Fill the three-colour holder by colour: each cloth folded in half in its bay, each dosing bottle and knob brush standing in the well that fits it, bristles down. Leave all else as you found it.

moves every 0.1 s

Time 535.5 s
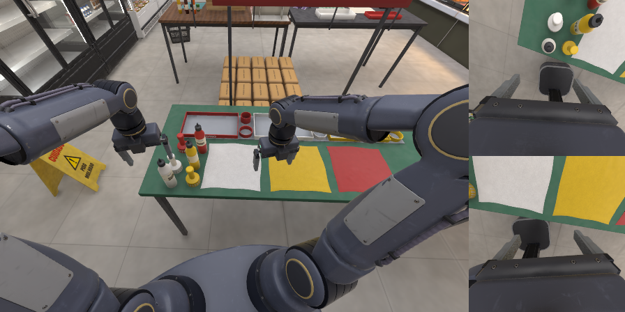C552 R533635345500600500598500522110e567537286 L434622341500600500598500522110e420539268 E487552

R500499499 L500499499
hold
Re501504498 Le500504499
R500499499e501508496 L500499499e500508498
Re502511494 Le500511497
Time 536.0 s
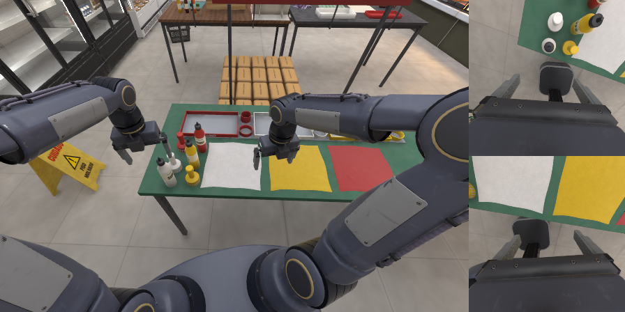C552 R533633345500600500598500522110e567536285 L434620341500600500598500522110e420538267 E487552

Re502514493 L500498499e501513496
Re503517492 Le501516496
Re503519492 Le500518496
Re503519492 Le500519496
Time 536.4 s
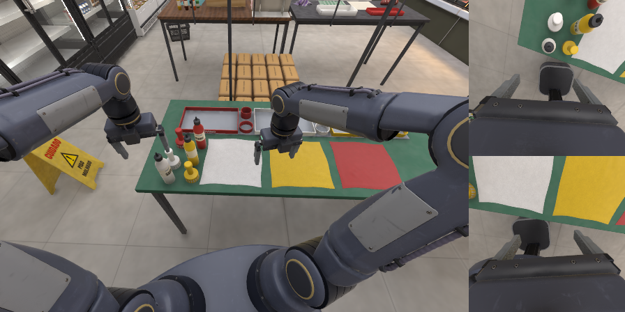C552 R533626345500600500598500522110e568535282 L434612341500600500598500522110e420537265 E487552

Re502520493 Le501520497
Re502520494 Le501520498
Re502519494 Le501518498
Re501516496 L500500499e501516499
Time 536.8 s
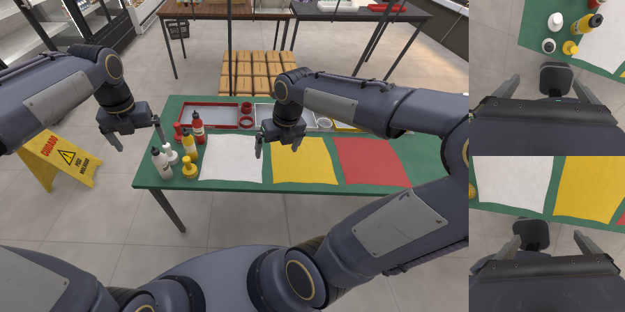C552 R533617345500600500598500522110e569535279 L434604341500600500598500522110e421537264 E487552

R500500499e501513497 Le501513500
Re501509498
hold
hold
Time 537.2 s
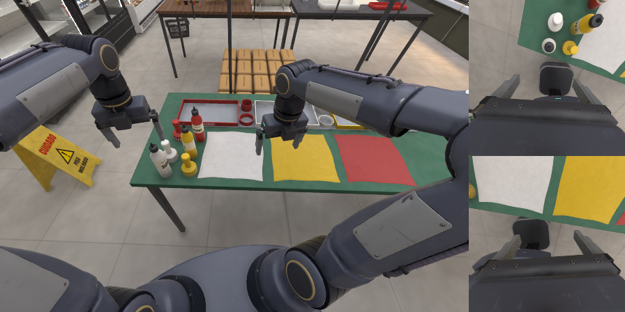C552 R533614345500600500598500522110e569536278 L434600341500600500598500522110e421537264 E487552

hold
hold
L500505500504501501480
L499511502508502501500
L499516504513503502500
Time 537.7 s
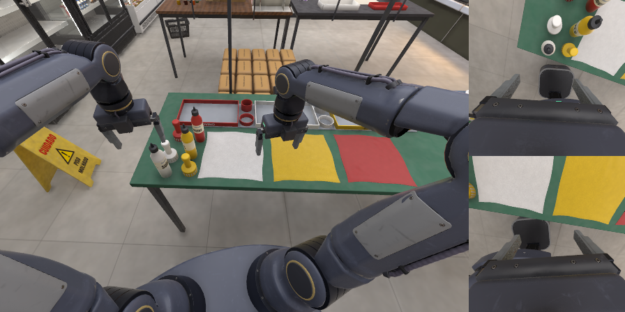C552 R533614345500600500598500522110e569536278 L434603341499600505598500520103e420537261 E487552

L498519505515503503500
L499521506517504503500
L498522506518504503500
L498521505518504503500
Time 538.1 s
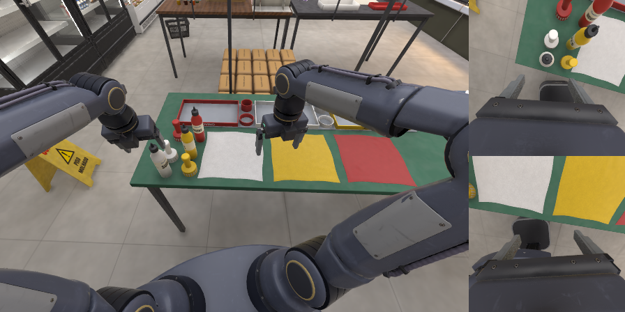C552 R533614345500600500598500522110e569536278 L433612344496596528599500515090e419536254 E487552

L499519505517504502500
L499515504513503502500
L500510503509502501500
L501504501505501501500
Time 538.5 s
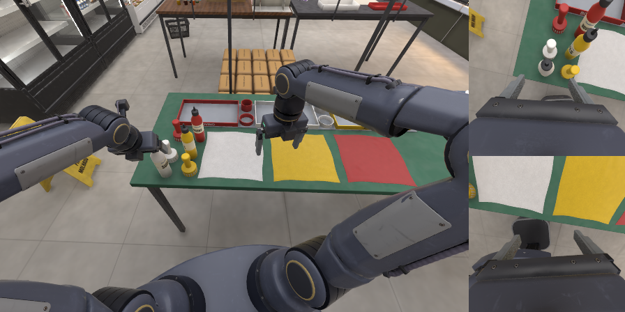C552 R533614345500600500598500522110e569536278 L433619346495589546599500511090e418536249 E487552

hold
L500499499
hold
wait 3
L500499498
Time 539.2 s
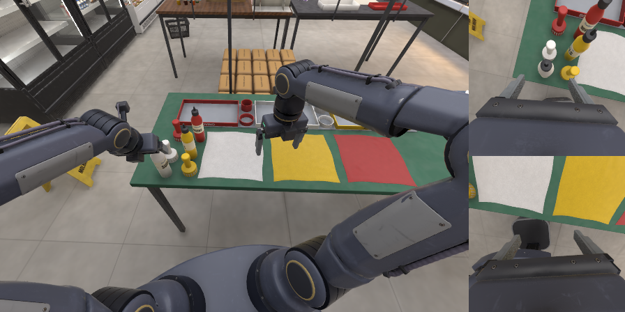C552 R533614345500600500598500522110e569536278 L433619346495588548599500510090e418536249 E487552

hold
hold
hold
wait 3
L499508504
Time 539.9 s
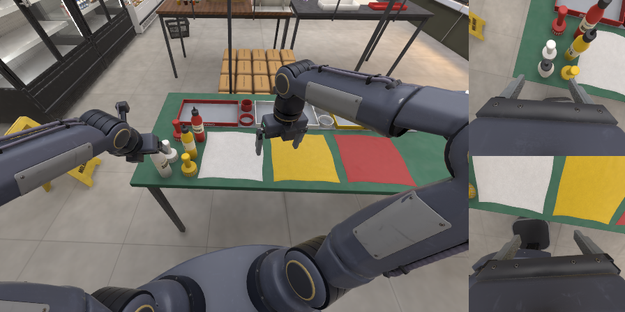C552 R533614345500600500598500522110e569536278 L433619346495588548599500510090e418536249 E487552

L499517509
L498527515
L497532518
L497531518
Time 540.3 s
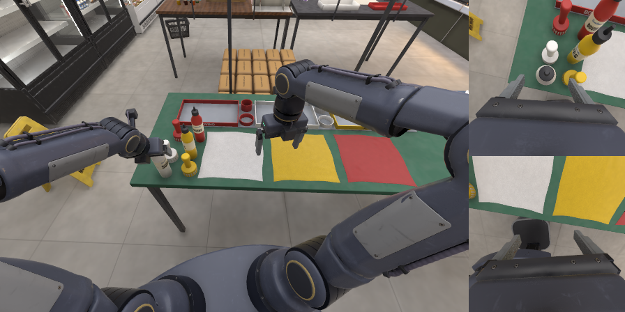C552 R533614345500600500598500522110e569536278 L432631353495588547599500510090e419537259 E487552

L498526515
L499519511
L499515507
L500507503
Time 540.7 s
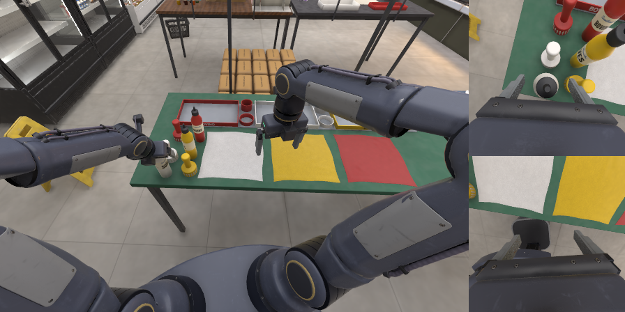C552 R533614345500600500598500522110e569536278 L431639357495588547599500510090e420539269 E487552

hold
L500499499
hold
L500500499500500500460
L500499499500500500460
L500499499500500500460
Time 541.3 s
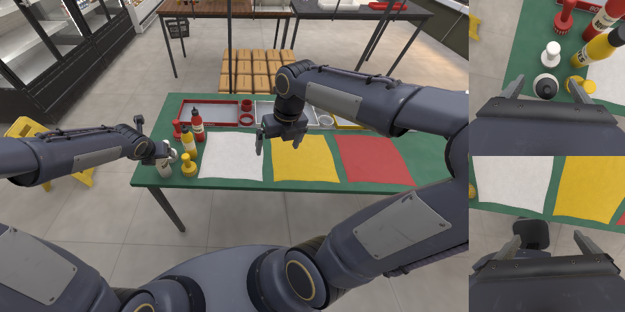C552 R533614345500600500598500522110e569536278 L431639358495588547599500510089e421539269 E487552

hold
L500499499501500500467
hold
hold
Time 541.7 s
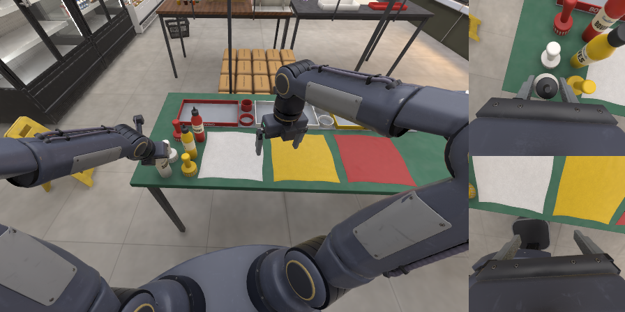C552 R533614345500600500598500522110e569536278 L431639358495588548599500510050e421539269 E487552

hold
R498500499501500500490 L501498500
R489502500502499501500 L501489499
R478505501504497502500 L500476499
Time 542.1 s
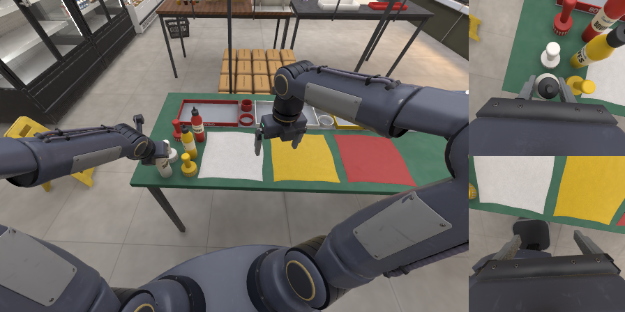C552 R531615345499600501598500522110e569536278 L431638358495588548599500510045e420539268 E487552

R465509503507495503500 L494462498
R456511504509494504500 L486457496
R449512505510494504500 L471466493
R447512505511494504500 L457480489
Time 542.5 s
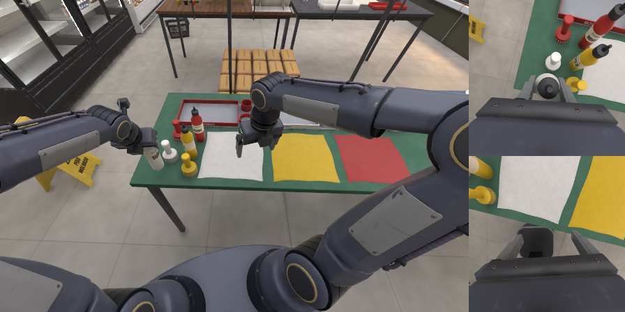C552 R514619347494599512595502530100e565536284 L425622356495588548599500510045e417537258 E487552

R448512505511493505500 L449493488
R447512505511493505500 L448497488500500500500
R448511505511493505500 L450499488
R448511505511493505500 L453499488
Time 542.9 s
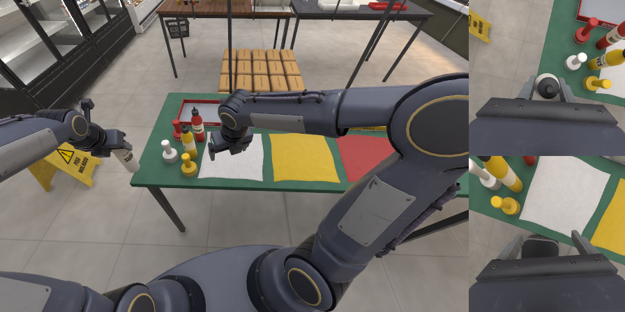C552 R492624350487596526592502539100e557536291 L404621352495588548599500510045e414538252 E487552

R447512505511493505500 L461498490
R449511505510494505500 L474499493
R451511505510494505500 L487499496
R454510504510494504500 L496499498
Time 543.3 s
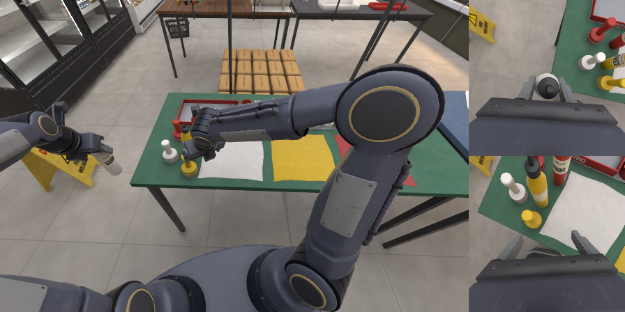C552 R470630352478590538588501548100e544538298 L392621349495588548599500510045e413538251 E487552

R464507503508495503500
R475505502506497503500
R487502502503498502500
hold
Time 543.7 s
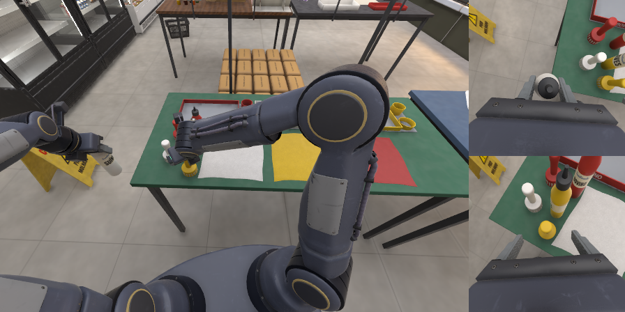C552 R458632353472585544585500553100e534539300 L392621349495588548599500510045e413538251 E487552

hold
hold
hold
hold
R503499498 L502498499
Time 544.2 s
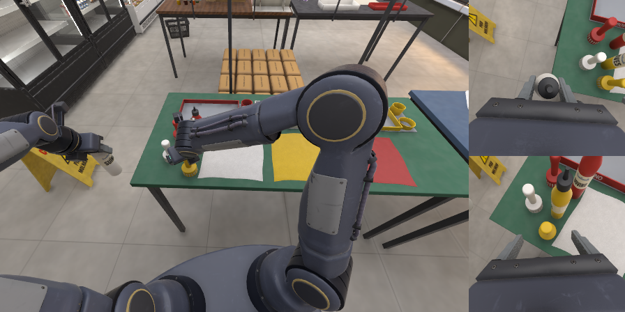C552 R458632353472585544585500553100e534539300 L392621349495588548599500510045e413538251 E487552

hold
hold
hold
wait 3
R498508505
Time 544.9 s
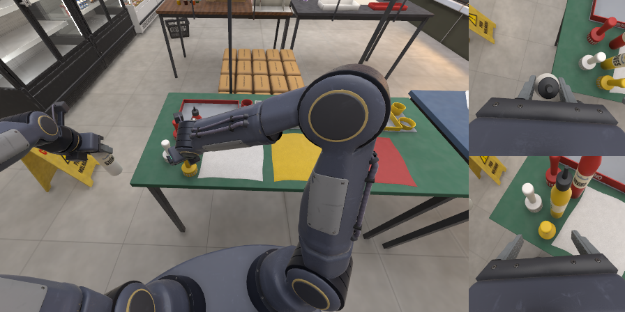C552 R459632353472585544585500553100e535539300 L392621349495588548599500510045e413538251 E487552

R494517510
R492524513
R492525513
R493521511
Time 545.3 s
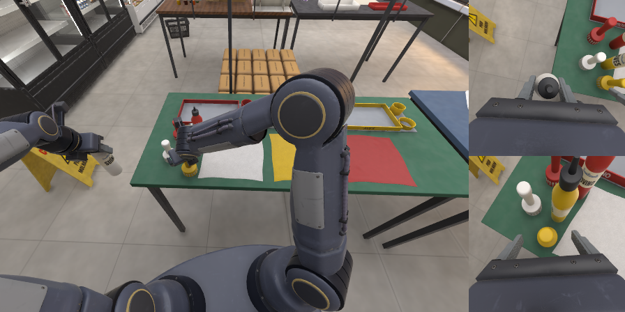C552 R455642359472585544585500553100e528543305 L392621349495588548599500510045e413538251 E487552

R495516508
R499507504
R500502501
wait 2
R501499499500500500460
R502499499500500500460
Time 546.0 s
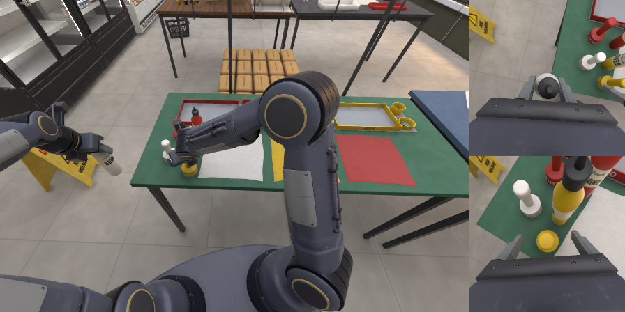C552 R454645361472585544585500553100e524545307 L392621349495588548599500510045e413538251 E487552

R501499499500500500460
hold
R501499499500500500460
R501499499500500500460
